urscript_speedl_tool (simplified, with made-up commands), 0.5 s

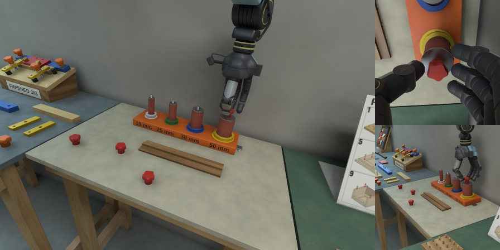R 169 240 573, 1 100 0, 44 -1 90, 37, tips 0 -30 175, 30 27 177, 0 30 178, -30 27 177. Camera 384, 6 49 87, 99 -12 0

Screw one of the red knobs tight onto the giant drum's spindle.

speedl(in_tool([-0.001, -0.001, 0.003, 0.01, 0.01, -1.80]), a=5)
rq_move(194)
set_thumb([0.000, 0.000, 0.000])
set_index([0.000, 0.000, 0.000])
set_middle([0.000, 0.000, 0.000])
set_ring([0.000, 0.000, 0.000])
